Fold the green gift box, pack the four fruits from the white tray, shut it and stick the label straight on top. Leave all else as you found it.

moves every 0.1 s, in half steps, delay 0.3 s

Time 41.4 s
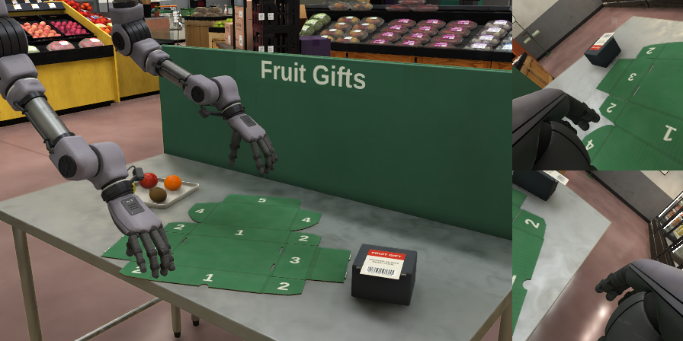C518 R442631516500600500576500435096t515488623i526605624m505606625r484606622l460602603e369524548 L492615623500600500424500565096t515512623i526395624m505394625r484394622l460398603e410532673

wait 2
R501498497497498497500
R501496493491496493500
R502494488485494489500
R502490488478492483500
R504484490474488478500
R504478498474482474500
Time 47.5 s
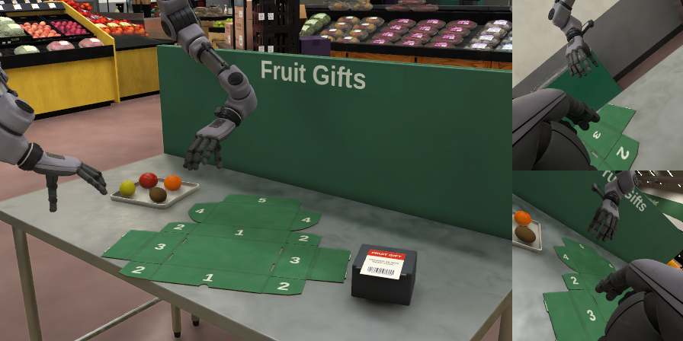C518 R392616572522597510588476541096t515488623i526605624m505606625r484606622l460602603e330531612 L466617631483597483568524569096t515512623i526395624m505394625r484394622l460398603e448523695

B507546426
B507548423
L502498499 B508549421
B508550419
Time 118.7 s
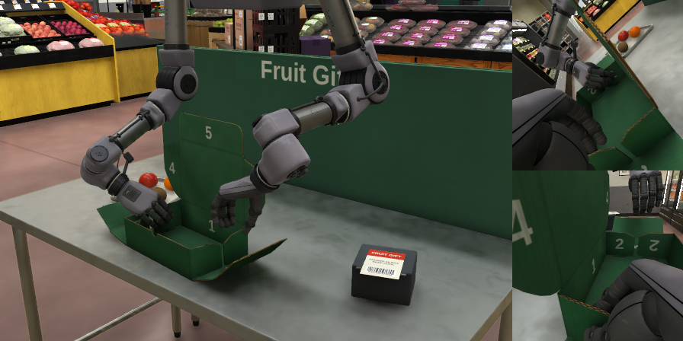C518 R438643605549579538567494426000t515539624i521553626m505552625r489549621l472548610e445561642 L493622537483598508576518438030t515476624i522431625m505431625r487430622l467430609e567550572

L569522437510488520500t500503500i500497500m500497500r500497500l499497500
L553546455512486525500t500503500i500497500m500497500r500497500l499497500
L530562473511486528500t500503500i500497500m500497500r500497500l499497500
L517570489511486528500t500504500i500497500m500496500r500497500l499496500
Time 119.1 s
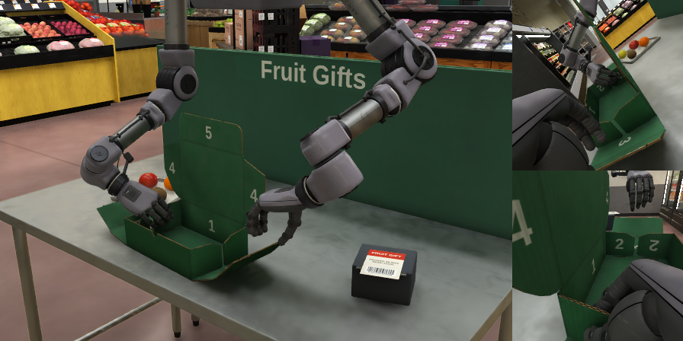C518 R438643605549579538567494426000t515539624i521553626m505552625r489549621l472548610e445561642 L510624522472595516578532447036t515479624i523427625m505428625r487427622l467427609e580539551

Rm500498499r500499500 L507562497509490522500
L502536504505496511500
L501512502i500499500r500499500
hold
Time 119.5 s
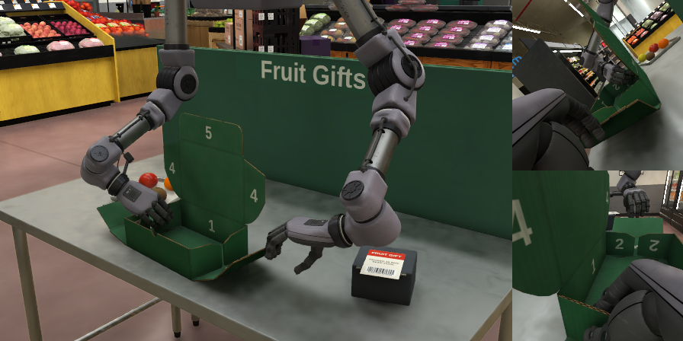C518 R438643605549579538567494426000t515539624i521553626m505552625r489550621l472548610e445561642 L514637519452585520574552458044t515483624i523424625m505423625r487423622l466422609e567546545

hold
L489500509500502500500
L478498520501506502500t500502500i500498500m500499500r500498500l500499500
L469488530505512507500
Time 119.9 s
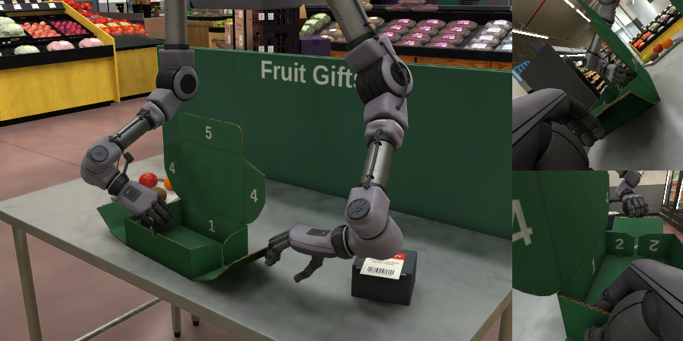C518 R438643605549579538567494426000t515539624i521553626m505552625r489550621l472548610e445561642 L514638519451585520574553458046t515483624i523423625m505422625r487423622l465422609e565547544

L466478533510516513500m500498500l500498500
L458474539515518522500t500503500i500497500m500497500r500497500l499497500
L452478546519518525500t500502500i500498500r500498500l500498500
L452496546518514523500t500503500i500497500m500495501r500497500l499497500
